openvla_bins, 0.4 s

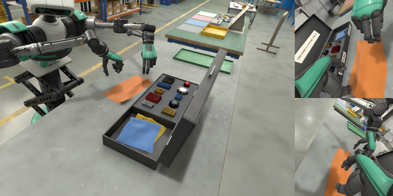R -180 -134 953, -8 80 60, 73 -36 58, 46, tips 15 16 124, 24 77 125, 6 78 125, -10 40 66, -21 39 60. L -14 -160 1034, -9 79 61, -13 -61 78, 45, tips 15 -17 124, 24 -77 125, 6 -77 125, -10 -40 66, -21 -39 60. Base. Camera 588, 8 -80 -60

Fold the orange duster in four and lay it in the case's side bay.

129 128 129 129 127 128 122 128 128 128 128 128 128 128 128 128 128 128 128 128 128 128 128 127 125 127 142 139 121 128 128 128 128 128 128 128 128 128 128 128 128 128 128 128 128 128 128
